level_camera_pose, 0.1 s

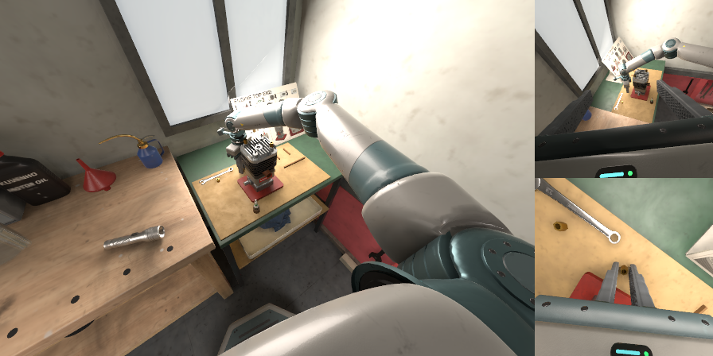R -120 618 635, 0 100 0, 50 0 87, 21. L -363 -7 229, 45 52 72, 85 1 -53, 128. Base. Head -24 47. Camera 643, 0 73 68, 100 0 0
R470655409500600500550500587021 L409498307545552572585501447128 B500500500 E500500

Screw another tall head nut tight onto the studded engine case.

R470655409500600500550500587006
